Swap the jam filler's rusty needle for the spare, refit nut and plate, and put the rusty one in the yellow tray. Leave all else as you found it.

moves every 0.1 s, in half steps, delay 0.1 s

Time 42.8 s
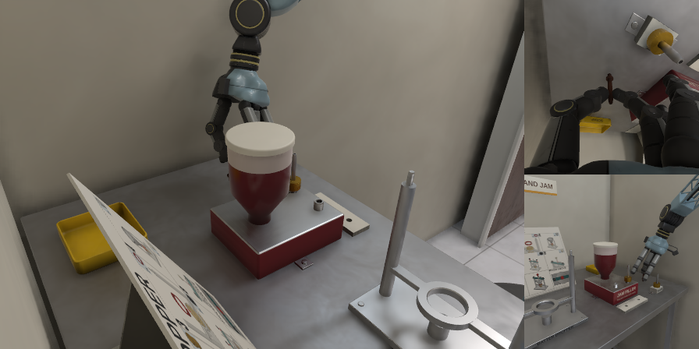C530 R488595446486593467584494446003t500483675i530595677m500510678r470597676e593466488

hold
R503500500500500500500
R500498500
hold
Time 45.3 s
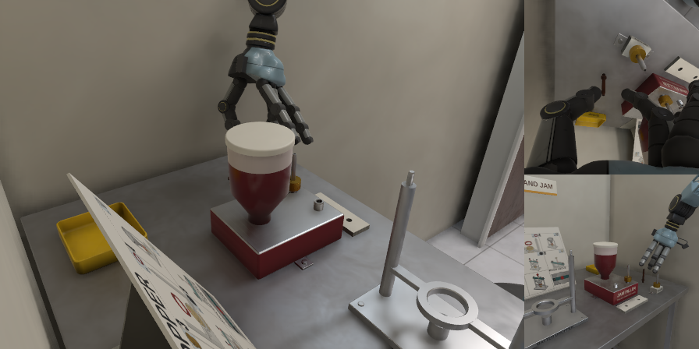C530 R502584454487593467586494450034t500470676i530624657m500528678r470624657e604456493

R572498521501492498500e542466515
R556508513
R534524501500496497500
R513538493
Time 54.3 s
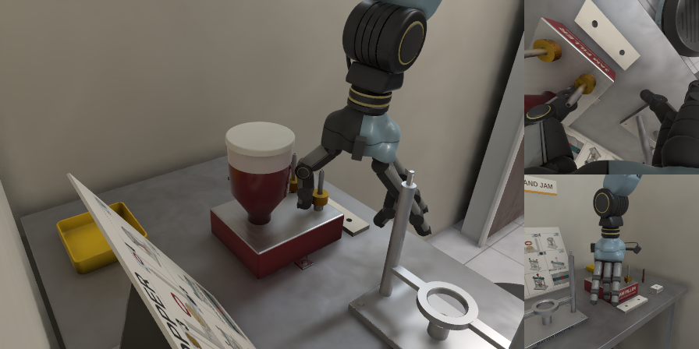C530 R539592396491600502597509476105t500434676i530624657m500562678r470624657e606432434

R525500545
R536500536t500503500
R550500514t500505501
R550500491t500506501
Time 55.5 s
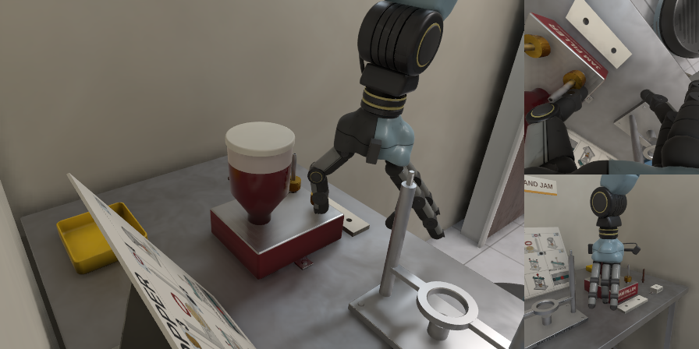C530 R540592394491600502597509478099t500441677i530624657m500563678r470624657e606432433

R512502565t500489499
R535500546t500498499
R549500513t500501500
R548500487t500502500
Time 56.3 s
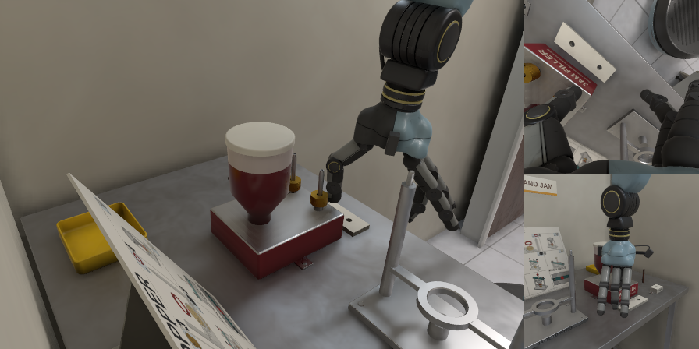C530 R549592394491600502596509474100t500440676i530624657m500563678r470624657e611428431

R444502484t500496500
R446500517t500493499
R462500542t500490499
R479502552t500489499
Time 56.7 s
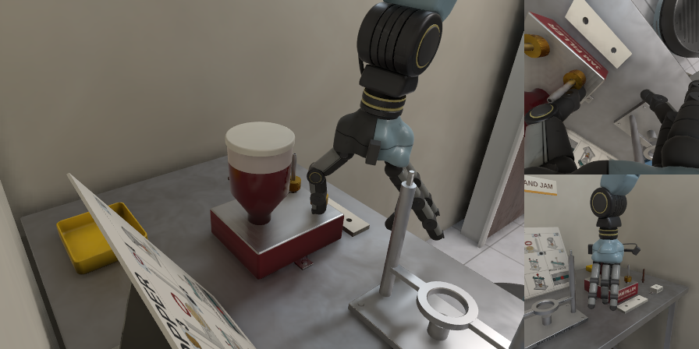C530 R540592394491600502597509478103t500437676i530624657m500563678r470624657e606432433

R494502543t500493499
Rt500500499
Rt500501500
Rt500502500
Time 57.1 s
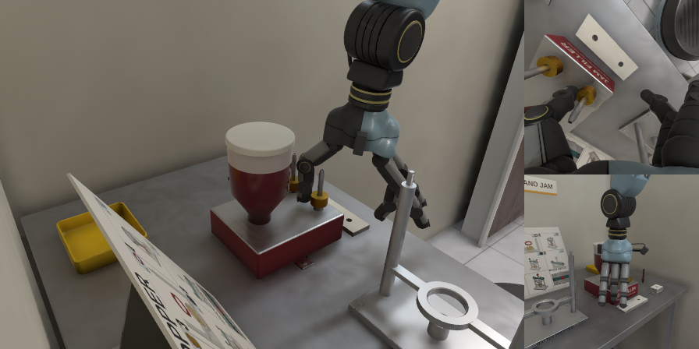C530 R539593400491600502597509476109t500430675i530624657m500563678r470624657e606432436

R505498504t500503501
R518500516t500504501
R532500525
R547500514t500506501
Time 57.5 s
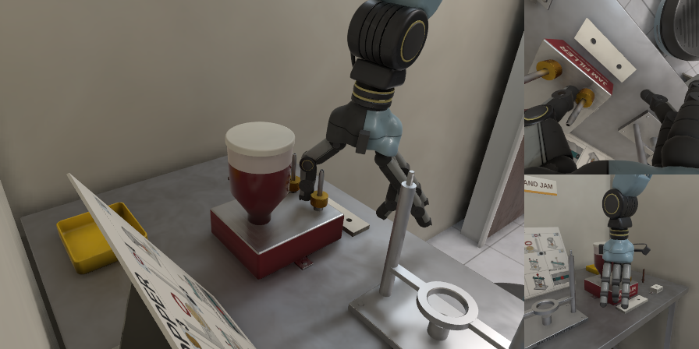C530 R544593404491600502596509475110t500429675i530624657m500563678r470624657e608430437

R550500491t500508501e523482477
R540500462t500509501e516488464
R519500444t500509501
R484500442
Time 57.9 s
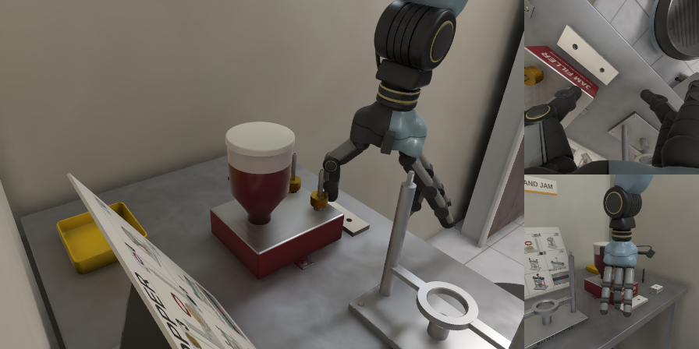C530 R551592398491600502596509474101t500439676i530624657m500563678r470624657e611428431

R462504460t500499500
R450502489t500496500
R450502515t500494500
R464500540t500491499
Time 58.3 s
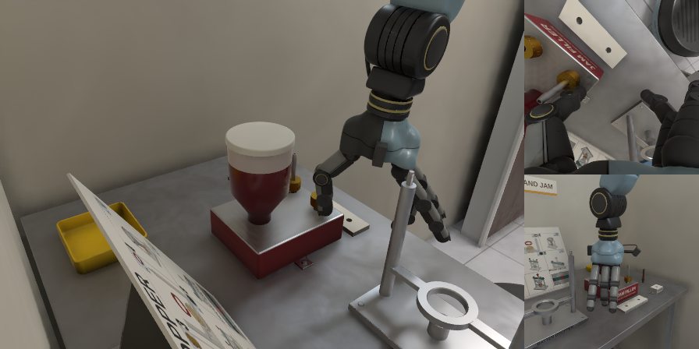C530 R541593393491600502597509477098t500441677i530624657m500563678r470624657e606432431

R485502555t500490499
R513502561t500493499
R535500546
R549500515t500503500
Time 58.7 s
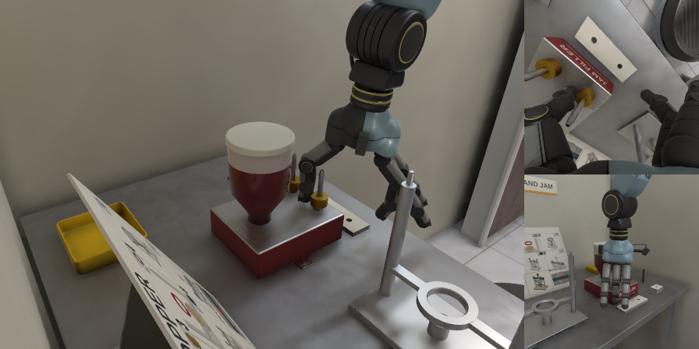C530 R543593403491600501597509476111t500429675i530624657m500563678r470624657e608431437

R549500490t500505501
R538500464t500507501
R524500443t500508501
R499500433t500506501
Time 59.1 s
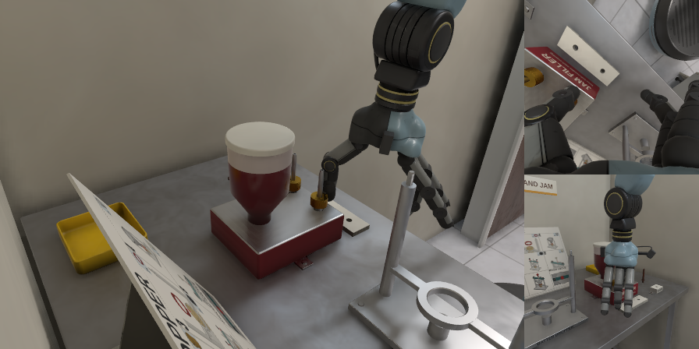C530 R551593399491600502596509472104t500436676i530624657m500563678r470624657e611428432

R476502443
R462502480t500499500
R455500508
R458500518
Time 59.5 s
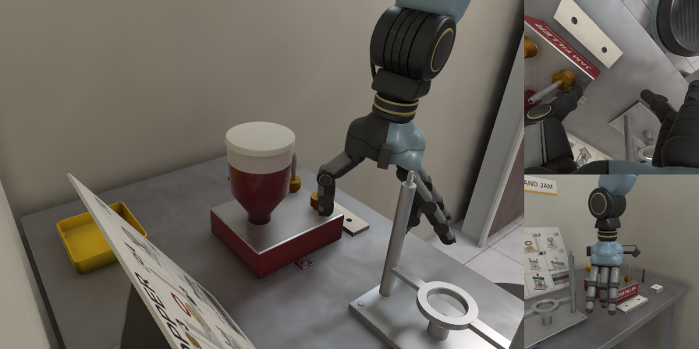C530 R544593392491600502597509476102t500438676i530624657m500563678r470624657e607431430

R469500529t500497500
R482500539t500496500
R497500546t500497500
R512500543
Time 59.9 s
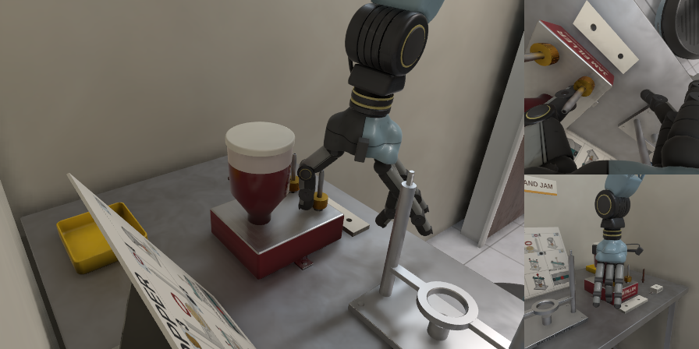C530 R539593398491600502597509477108t500432676i530624657m500563678r470624657e605433435

R525500533t500502500
R535500520t500504500
R544500509
R551500497t500506500
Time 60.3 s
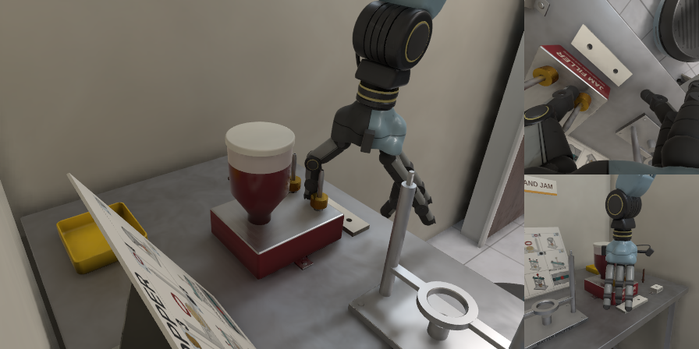C530 R547593404491600502596509475109t500430675i530624657m500563678r470624657e609430437

R548500481t500507500
R531500461t500507500
R511500450t500502501
R488500450t500500501
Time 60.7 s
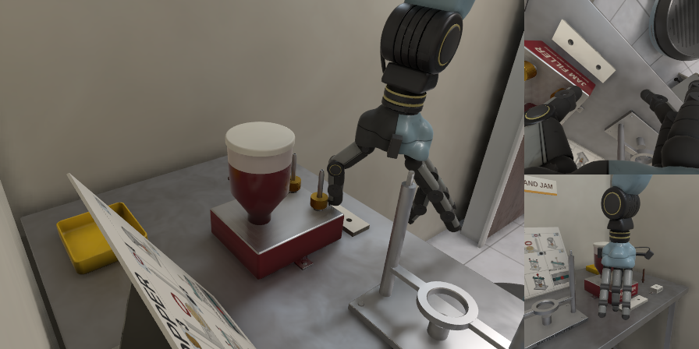C530 R552593395491600502597509475103t500436676i530624657m500563678r470624657e611428431

R471500462
R460500484t500499500
R454500504
R458500518
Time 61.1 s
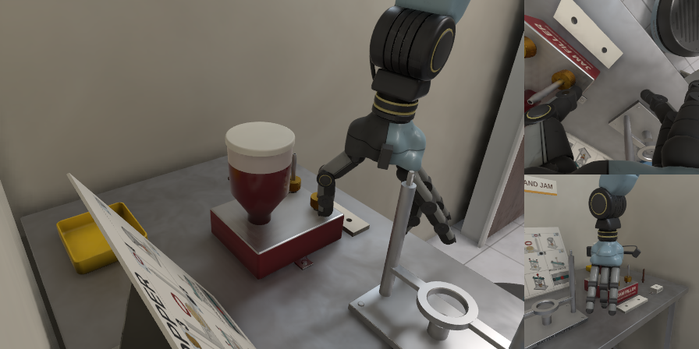C530 R543593392492600502597509476102t500437676i530624657m500563678r470624657e606431430

R468500531
R482500539t500497500
R497500546t500497500
R512500543
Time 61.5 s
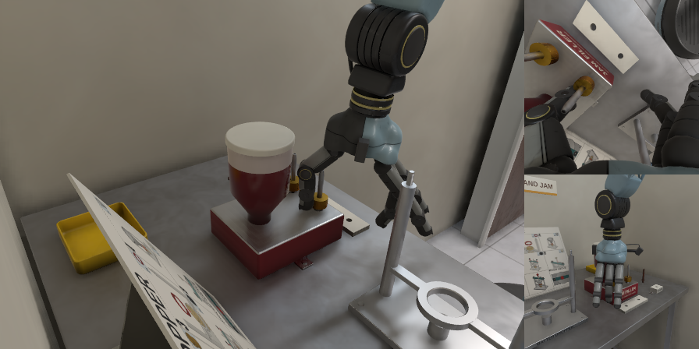C530 R539593400492600502597509476108t500431676i530624657m500563678r470624657e605433435

R524500534t500502500
R535500520t500504500
R544500509t500505500
R549500495t500506500
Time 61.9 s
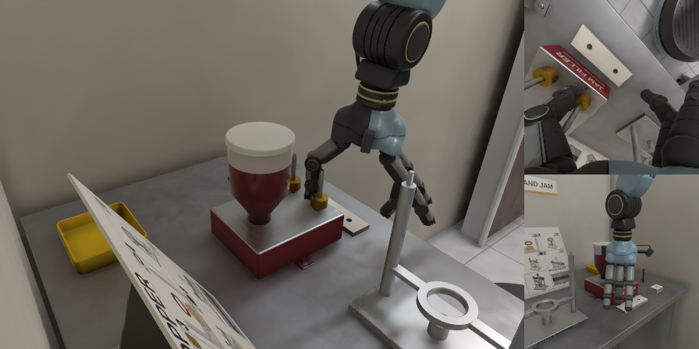C530 R545593404491600502596509475110t500429675i530624657m500563678r470624657e609430437

R548500481t500508501e521482473
R532500462t500507501
R511500450t500503500
R487500452t500499500
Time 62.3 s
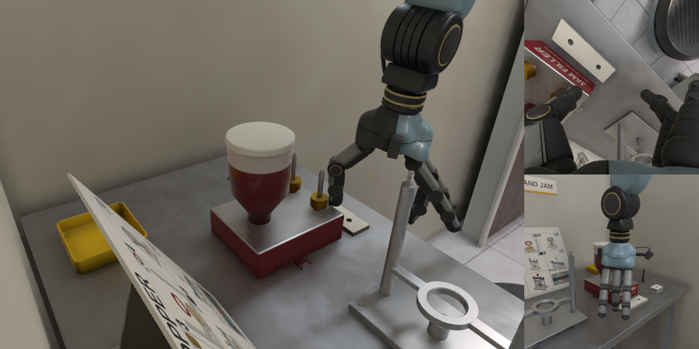C530 R552593396491600502596509475103t500437676i530624657m500563678r470624657e611428431

R471500462
R460500484
R455500505
R458500518
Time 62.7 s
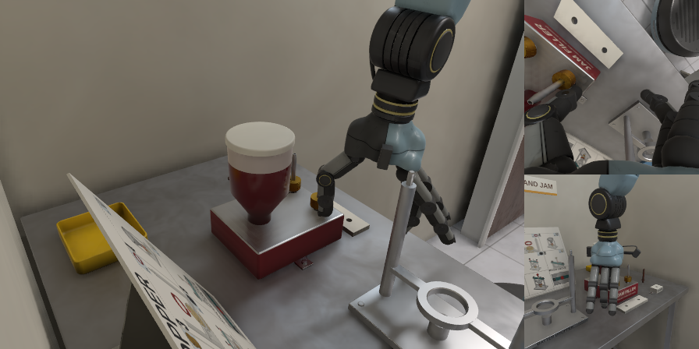C530 R544593392491600502597509476102t500438676i530624657m500563678r470624657e607431430

R467500530
R482500539t500496500
R497500546t500497500
R514500544
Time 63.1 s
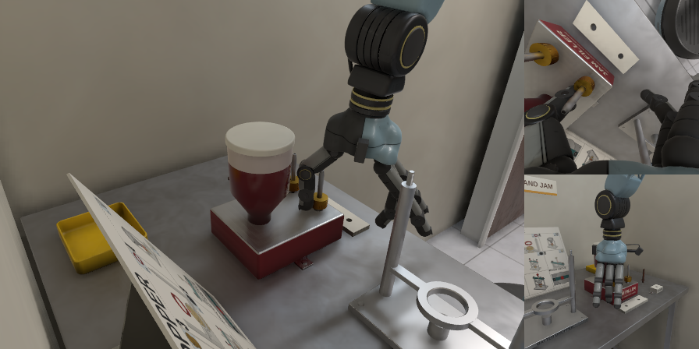C530 R539593398491600502597509477108t500431676i530624657m500563678r470624657e605433435

R519500535t500502500
R510500526t500503500
R499500517t500504500
R495500509
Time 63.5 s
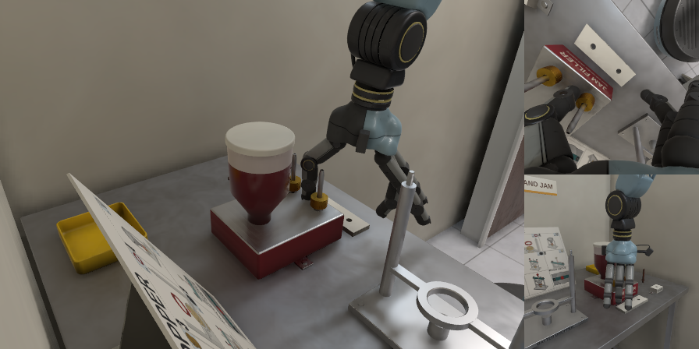C530 R541593404491600502597509476106t500433676i530624657m500563678r470624657e607431438

hold
hold
R497498500498506499500t500501500m500498500
R494496501496512499500t500505500m500495500
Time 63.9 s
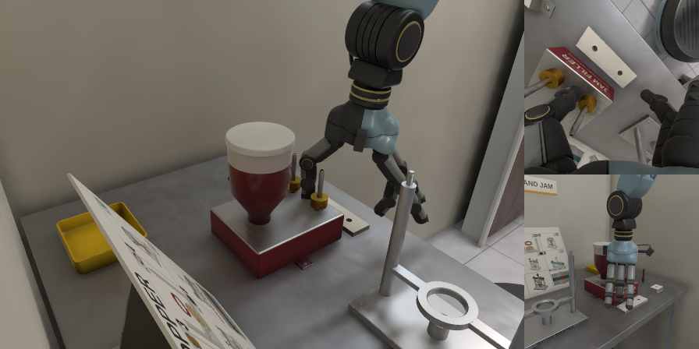C530 R540593405492600501596508474105t500435676i530624657m500563678r470624657e606432438

R493494502493518499500t500508500m500491500
R492492504492524501500t500511500m500489500
R489488504489528501500t500509500m500488500
R488486503487532500500t500507500m500488500
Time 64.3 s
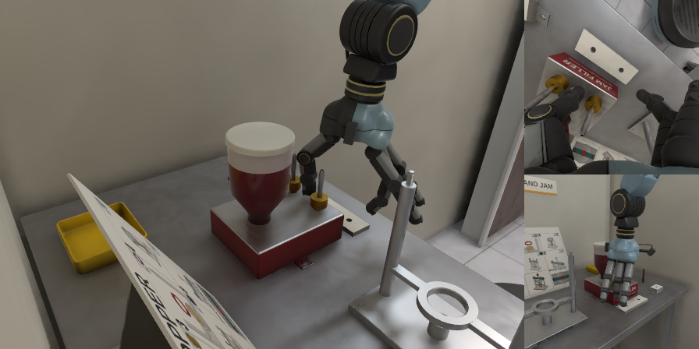C530 R538591405491599495589506454081t500445676i530624657m500550678r470624657e607431441

R488486503487532500500t500506500m500488500
R489488501488532503500t500506500m500489500
R491488498489530504500t500508500m500495500
R491488498489530504500t500510500m500495500
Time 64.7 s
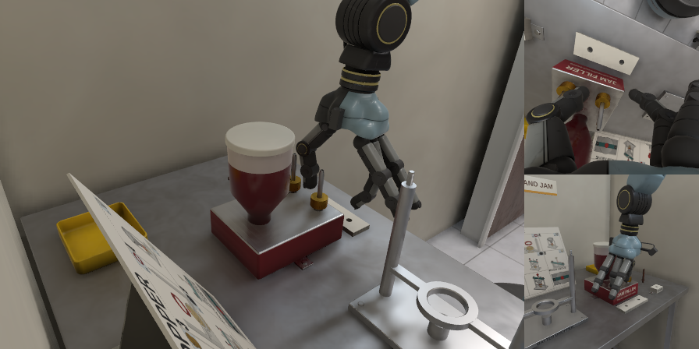C530 R536589405488599490577503436065t500450676i530624657m500539678r470624657e609430444

R490490497488532506500t500512500m500496500
R490490497488532506500t500502500m500494499
R491490495488532506500t500511498i500496503m500479495r500496504
R490492497489532507500t500502500i500500499m500499500r500501500
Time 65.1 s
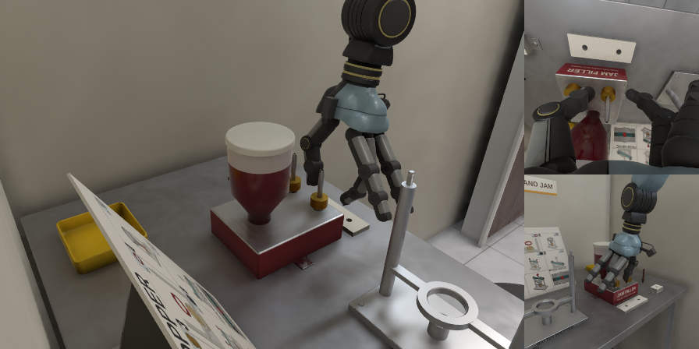C530 R533586404481597485559499419049t500459676i530623658m500531677r470624658e612428444

R490500497491530508500t500504500i500501499
R488506496491530508500t500501501
R491512495492526507500
R494516498495520506500
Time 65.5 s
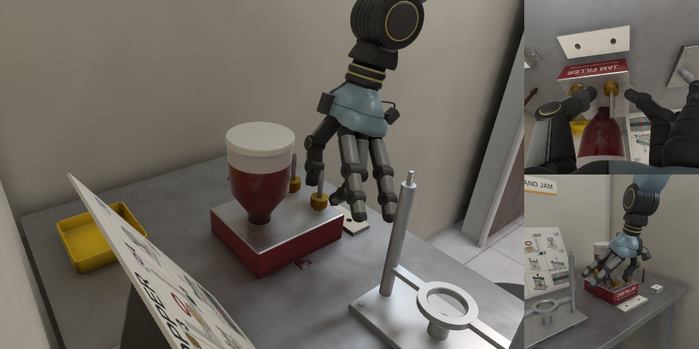C530 R531587403472595484539496408048t500463676i530625657m500534678r470624658e612427439

R494520498496512505500
R494522495
R494514498
hold
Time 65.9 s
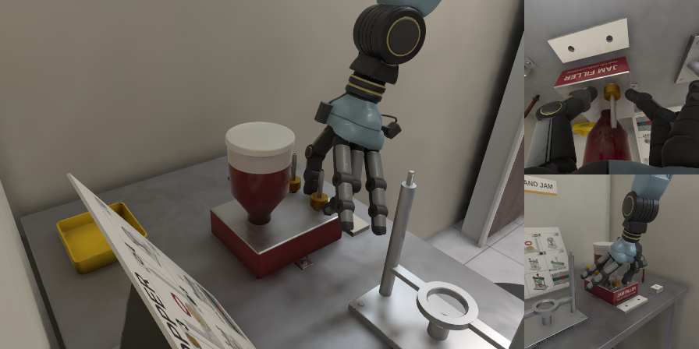C530 R529591403469594484534495406048t500463676i530625657m500534678r470624658e609429437

hold
hold
Rt500502500m500498500
Rt500505500m500495500
Rt500509500m500491500
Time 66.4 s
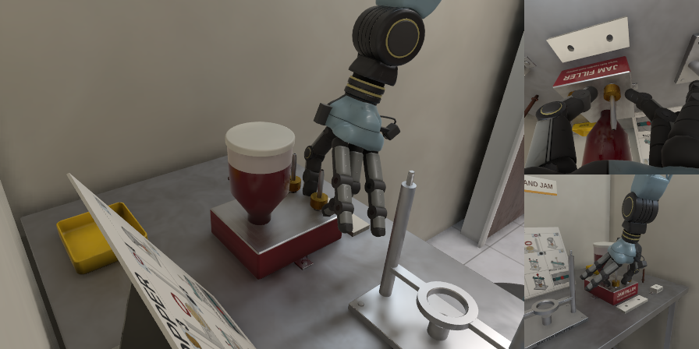C530 R530591403469594484535495406045t500465676i530625657m500533678r470624658e609429437

Rt500511500m500489500
Rt500512500m500489500
Rt500503499i500499501m500495499
Rt500508497i500495505m500486495r500498502
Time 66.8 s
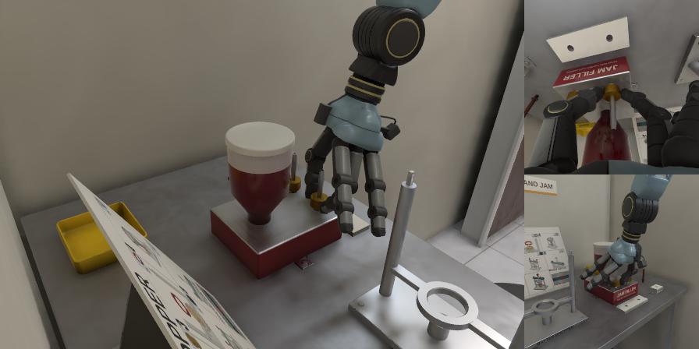C530 R530591403469594484535495406026t500475676i530624657m500524679r470624658e609429437

Rt500515493i500493506m500474488r500494505
R500500500500504500500t500520491i500493506m500467484r500491507
R500498500500518500500t500519492i500492506m500469485r500491507
R503498500500530500500t500520492i500492506m500467485r500492506
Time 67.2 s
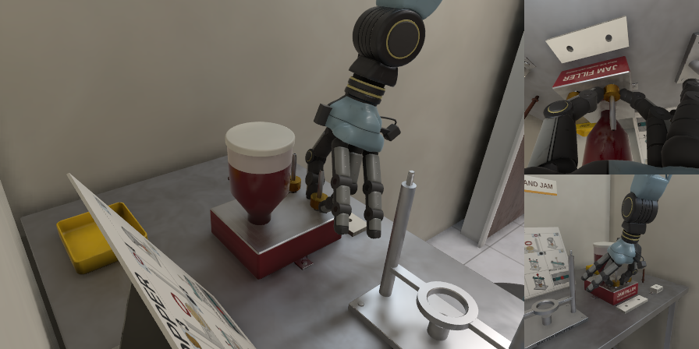C530 R529592402468594485529495404022t500476674i530617664m500522677r470616664e610429434

R501498498502538501500i500492506r500492505
R501498498503540500500i500492505r500492505e514494420
R501498498501540498500i500492505r500492505
R502498501500542500500r500492505
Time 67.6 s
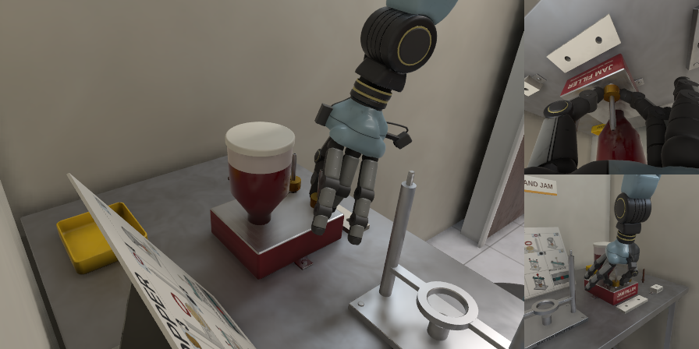C530 R530592402466594495498494400022t500476675i530606671m500522677r470605671e612428419

R501498498502542501500i500494503r500493504
R500498500503540500500
R500498500503540500500i500496502r500497501
R500500500502538501500i500495502r500497501
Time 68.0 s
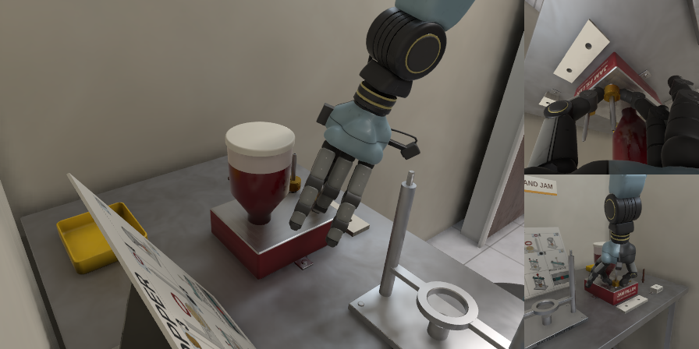C530 R530591402466594505473495404023t500476675i530601674m500522677r470599675e616429402

R500500500502524501500
Ri500496502r500496501
hold
hold
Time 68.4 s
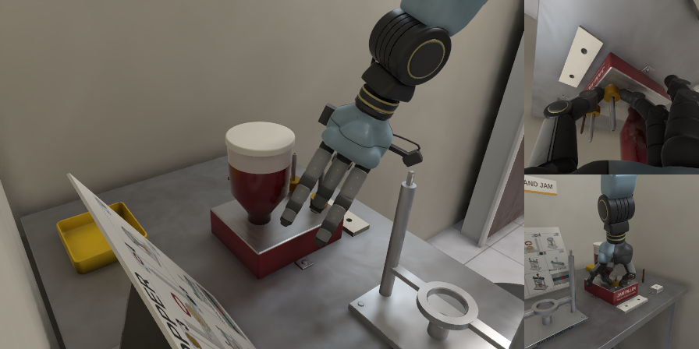C530 R530591401466594509463495407022t500476675i530596676m500522677r470594676e617430396

Rt500510497m500483494r500501500
Rt500501500i500501499m500499500
R498502503t500499500m500501500r500502500
R498502503
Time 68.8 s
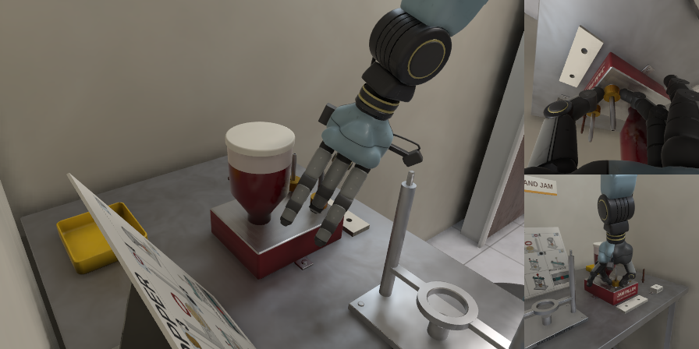C530 R530591402466594509463495407027t500475675i530596675m500525678r470596676e617430396

Rt500499500
Rt500499500m500499500
Rt500495500i500502499m500503500r500501499
Rt500489500i500513493m500509500r500514492
Ri500517490m500511499r500520488
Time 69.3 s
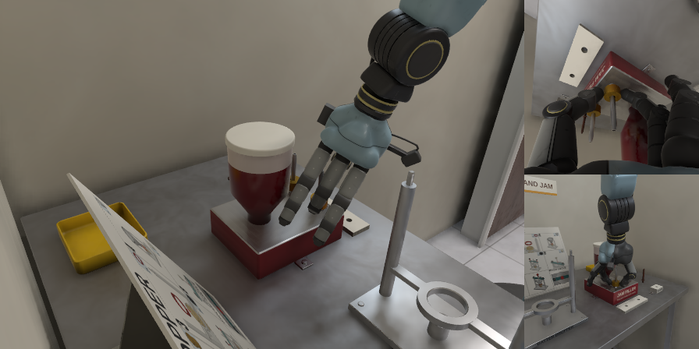C530 R530592402466594509463495407031t500472675i530598675m500527678r470597675e617430396

Ri500516490m500507500r500521486
Ri500514490m500502500r500515489
R503494500t500497501i500511492m500502501r500509492
R508480499t500494501i500508494m500505501r500505495
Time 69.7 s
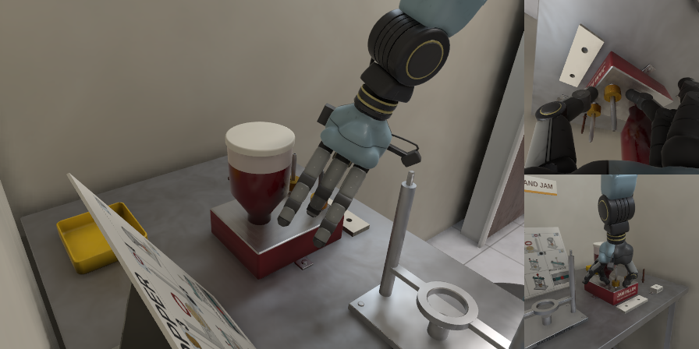C530 R530591402466594509463495407049t500463675i530619661m500535678r470621660e617430396

R512468497498498499500t500491500i500505496m500508500r500503497
R513468500498488496500t500489500m500510500
R509476505499478494500t500488500m500511500
R511488511499472492500t500488500i500501499m500512500
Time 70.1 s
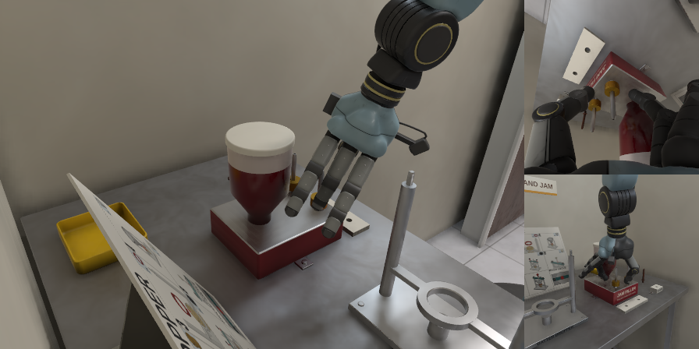C530 R533585402468594506471496404069t500453676i530624658m500545678r470624657e621425403

R514496518497468490500t500487500m500512500
R513506523499466489500t500487500m500512500e482498575
R510514526499464489500t500487500m500512500e479504565
R510518523500464490500t500487500m500512500e475508567
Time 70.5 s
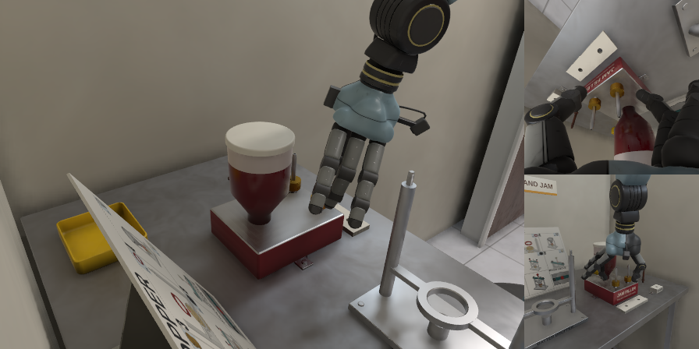C530 R535586406473596499492497400094t500440676i530624657m500558679r470625657e618424418

R509516525500466490500t500488500m500512500e475510567
R509516525500466490500t500486500m500512500
R510518523500466490500t500488500m500511500
R510520523502466491500t500489500m500511499
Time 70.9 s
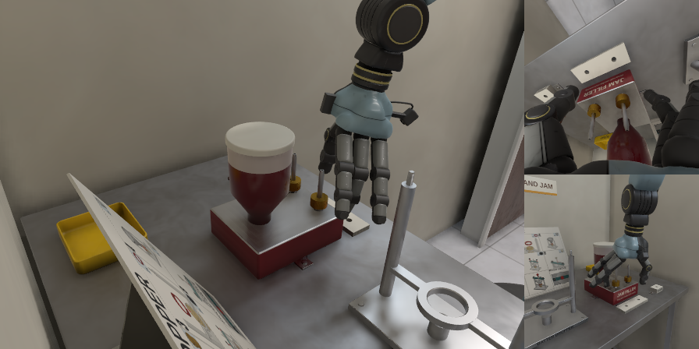C530 R538590411483598494522498403127t500424676i530624657m500575679r470625657e613426432

R510520523503466490500t500488499m500511499
R508524519505466491500t500489500m500510500
R505526517503468492500t500493500m500506500
R504528511503470492500t500496500
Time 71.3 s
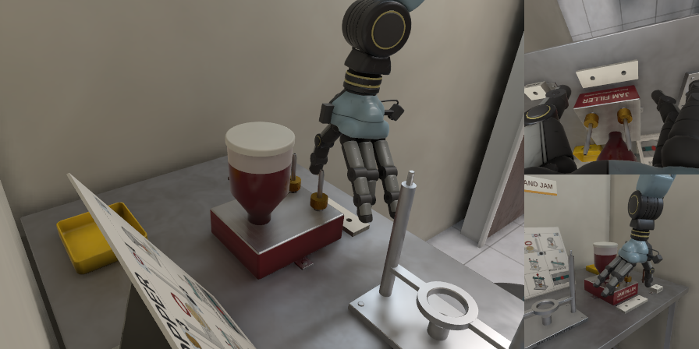C530 R540595416491599493547498412152t500411676i530624657m500587678r470625657e608431440

R502524507505476494500
R502522501502484497500
R500518500501492498500
hold
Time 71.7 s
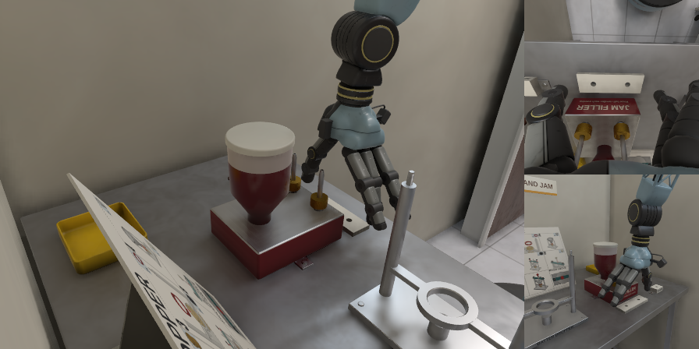C530 R540600416495600494558498419152t500410676i530624657m500587678r470625657e603434441

hold
hold
hold
R500516500
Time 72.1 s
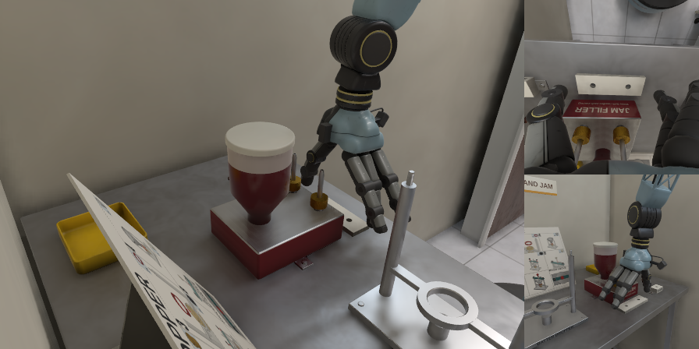C530 R540600417495600494558498419152t500410676i530624657m500587678r470625657e603435441

R500530500
R500532500
R501524498
R501514498
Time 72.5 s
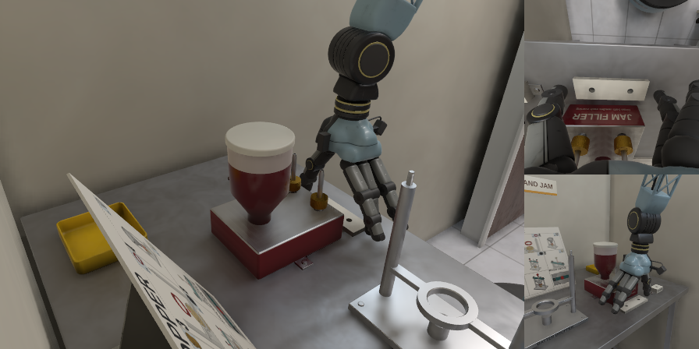C530 R540606417495600494558498418152t500410676i530624657m500587678r470625657e599438440

hold
R500504500500498500500
Rt500501501
Rt500503501m500499500
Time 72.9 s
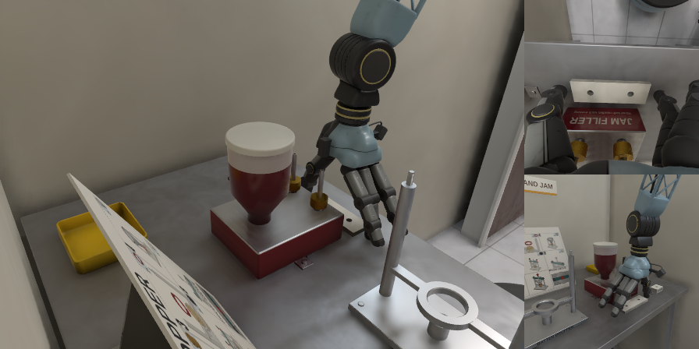C530 R540607416494600495558500419152t500409676i530624657m500587678r470625657e599438439

Rt500506500m500495500
Rt500510500m500492500
R500502500t500513500m500489500
Rt500513501m500489500
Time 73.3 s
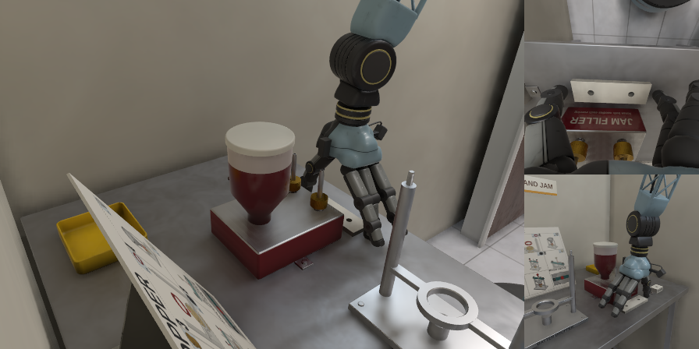C530 R540607417494600496558500419143t500414675i530624657m500581678r470625657e599438439

Rt500504502i500499501m500496501r500499501
Rt500506502i500495505m500491502r500496504
Rt500510503i500493506m500487503r500493506
Ri500493506r500492506
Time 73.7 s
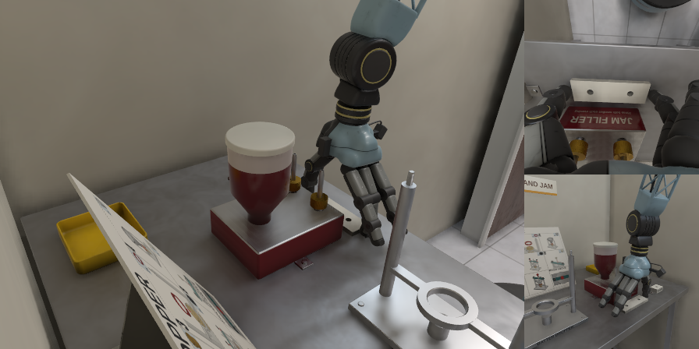C530 R540607416494600496558500419134t500418676i530622659m500575679r470623659e599438439

R502502501i500492506m500488502r500492506
R502498501i500492506r500492506
R500482500t500509501i500492506m500488501r500492505
R498462499i500492505r500492505
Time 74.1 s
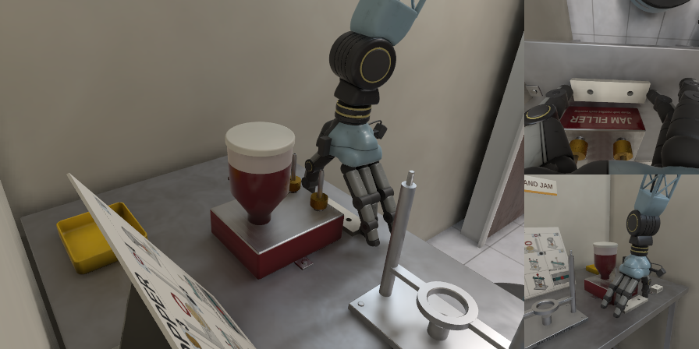C530 R540606417495600495559499419131t500420676i530613667m500574679r470613666e600437440

R491438495i500492505r500492505
R483420492m500487502r500492505
R479408491i500494503r500492505e548460500
R477402490r500491504e549462495
